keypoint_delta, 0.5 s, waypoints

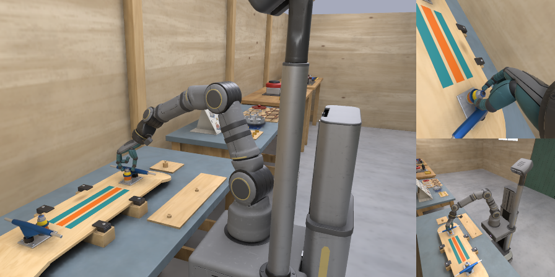R -292 450 1101, 2 100 1, -100 2 1, 14, tips 13 21 104, 13 58 105, 5 37 62. Base. Camera 559, 0 29 96, 100 -1 0

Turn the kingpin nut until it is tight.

R500499502482501527511499471t500500500i500500500m500500499 B500500500
